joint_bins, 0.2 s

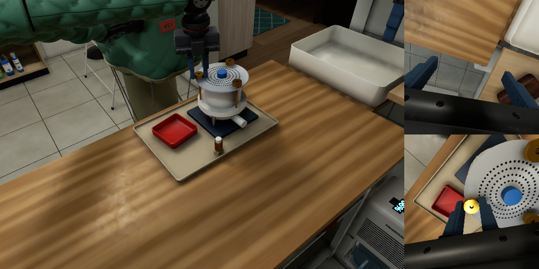R joints -49 124 68 134 -66 85 -70, 523 -209 167, 0 0 -100, 60 80 0, 24. L joints 119 21 -102 71 116 -98 49, 886 54 322, 0 0 -100, 0 100 0, 110. Torso joints 476. Camera 1071 -658 604, -56 46 -69, 67 75 -5

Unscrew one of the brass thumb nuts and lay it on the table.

121 126 136 128 126 132 45 30 128 128 128 128 128 128 128 255 127
